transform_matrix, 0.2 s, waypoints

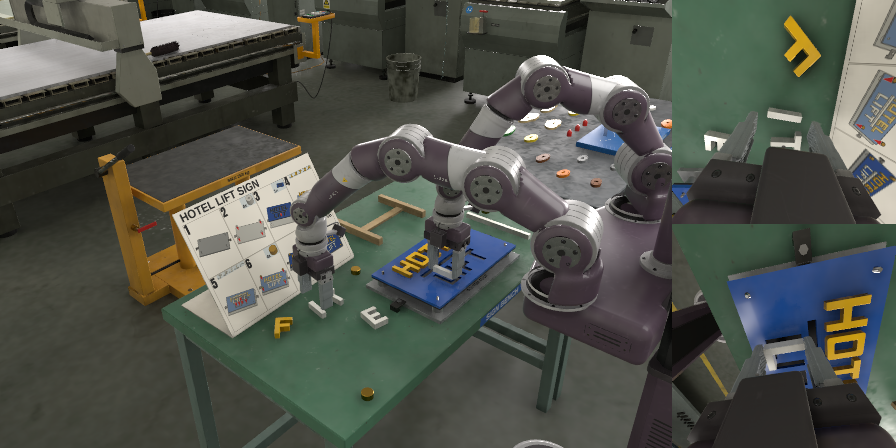R 376 72 74, 0 0 -100, 100 0 0, 55. L 556 325 52, -1 0 -100, 98 -18 -1, 72. Base. Camera -268 1089 871, 61 -62 -49, -73 -68 -4
right matrix: 0.000 1.000 0.004 0.376 1.000 0.000 0.001 0.072 0.001 0.004 -1.000 0.074; gripper: 0.055
left matrix: 0.181 0.983 -0.007 0.556 0.983 -0.181 -0.003 0.325 -0.005 -0.006 -1.000 0.052; gripper: 0.072
base: 0.000 0.000 0.000

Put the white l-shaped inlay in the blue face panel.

right matrix: 0.000 1.000 0.003 0.376 1.000 0.000 0.000 0.070 0.000 0.003 -1.000 0.073; gripper: 0.045
left matrix: 0.181 0.983 -0.007 0.557 0.983 -0.181 -0.003 0.323 -0.005 -0.007 -1.000 0.053
